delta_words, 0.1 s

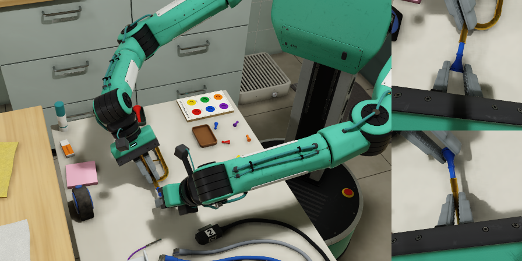R -73 928 813, 45 84 -31, -87 34 -35, 8. L -36 931 735, -49 79 38, 84 31 43, 24. Camera 963, 3 68 73, 100 -4 0

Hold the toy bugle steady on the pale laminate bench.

R right 0 tipaway 0 close 8 L left 4 up 1 away 8 cw 1 close 24
